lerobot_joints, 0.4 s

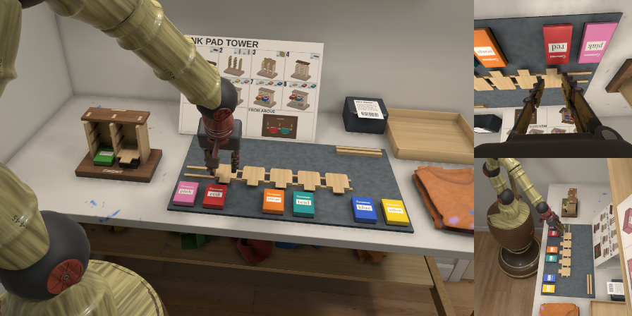R joints 15 -19 44 112 37 25 -66, 509 -53 70, 42 15 -90, -34 94 0, 39. Torso joints 70. Base. Camera -203 -417 662, 74 34 -58, 43 -90 3
{"j1.pos": 14.8, "j2.pos": -18.5, "j3.pos": 44.3, "j4.pos": 111.7, "j5.pos": 37.2, "j6.pos": 24.9, "j7.pos": -66.2, "grip.pos": 29, "t1.pos": 69.9, "forward.pos": 0.0, "left.pos": 0.0, "turn_left.pos": 0.0}

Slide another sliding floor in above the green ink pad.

{"j1.pos": 14.9, "j2.pos": -18.2, "j3.pos": 45.0, "j4.pos": 111.3, "j5.pos": 37.6, "j6.pos": 24.0, "j7.pos": -66.8, "grip.pos": 29, "t1.pos": 69.9, "forward.pos": 0.0, "left.pos": 0.0, "turn_left.pos": 0.0}
